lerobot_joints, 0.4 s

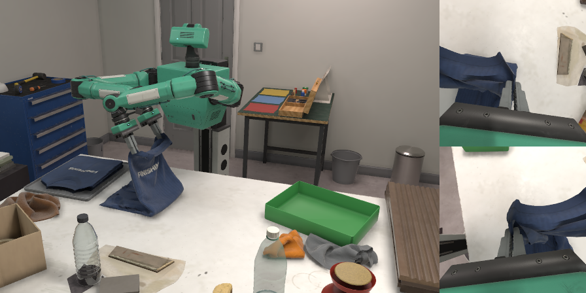R joints 91 21 -87 115 -84 62 -6, 426 101 1078, -10 51 -86, 98 18 -1, 4. L joints 110 18 -114 85 -77 99 -19, 622 139 1080, -7 41 -91, 98 18 1, 6. Torso joints 669. Base. Camera 1718 1290 1687, -78 -52 -35, -56 83 2
{"right_j1.pos": 91.3, "right_j2.pos": 20.9, "right_j3.pos": -86.8, "right_j4.pos": 115.4, "right_j5.pos": -83.7, "right_j6.pos": 62.0, "right_j7.pos": -6.3, "right_grip.pos": 4, "left_j1.pos": 110.3, "left_j2.pos": 18.1, "left_j3.pos": -113.5, "left_j4.pos": 84.9, "left_j5.pos": -77.3, "left_j6.pos": 98.9, "left_j7.pos": -18.8, "left_grip.pos": 5, "t1.pos": 669.4, "forward.pos": 0.0, "left.pos": 0.0, "turn_left.pos": 0.0}

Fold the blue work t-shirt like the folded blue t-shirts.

{"right_j1.pos": 84.3, "right_j2.pos": 28.9, "right_j3.pos": -88.7, "right_j4.pos": 118.8, "right_j5.pos": -87.4, "right_j6.pos": 56.5, "right_j7.pos": -12.5, "right_grip.pos": 1, "left_j1.pos": 105.5, "left_j2.pos": 10.8, "left_j3.pos": -115.4, "left_j4.pos": 79.0, "left_j5.pos": -78.7, "left_j6.pos": 97.8, "left_j7.pos": -17.0, "left_grip.pos": 7, "t1.pos": 675.7, "forward.pos": 0.0, "left.pos": -0.2, "turn_left.pos": 0.0}
